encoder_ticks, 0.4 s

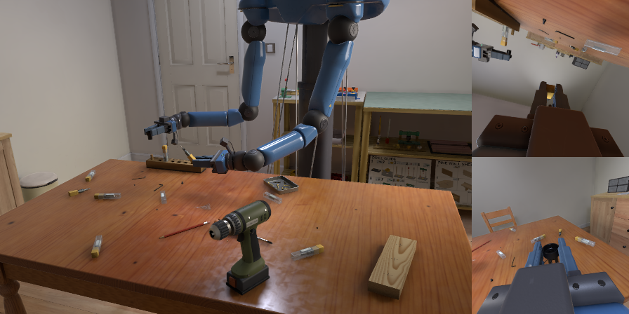R joints 52 -1 91 87 -58 -88, 517 -470 915, 99 10 -3, 10 -100 0, 30. L joints -14 16 65 90 -53 91, 591 -101 871, 37 -92 -10, 91 38 -15, 16. Torso joints 656. Base. Camera 1563 930 1367, -72 -62 -32, -64 76 -3
2640,2039,3087,3042,1392,1043,30,1884,2230,2782,3074,1440,3081,16,656,0,0,2048

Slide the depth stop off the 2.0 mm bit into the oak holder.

2639,2041,3069,3050,1394,1027,21,1884,2230,2782,3075,1440,3081,0,656,0,0,2048
